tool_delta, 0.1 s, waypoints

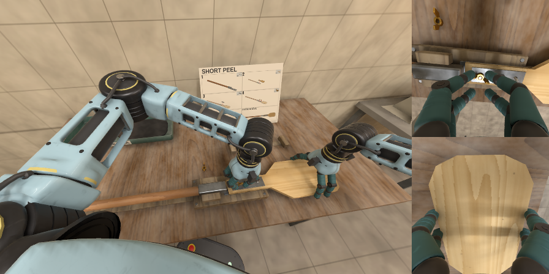R 390 495 237, 0 100 0, 14 0 -99, 112, tips 19 -74 125, 19 77 124, -19 78 123, -19 -75 125. L 111 447 195, 0 100 0, 97 0 23, 15, tips 19 15 131, 19 -16 131, -19 -16 131, -19 16 131. Base. Head 17 49. Camera 1356, 0 75 66, 100 0 0

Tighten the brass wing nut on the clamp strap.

R500500502500500501500t500532508i500460510m500457510r500526508 L501500500500500394501t500500500i500499499m500500500r500500500 B500500500 E499500
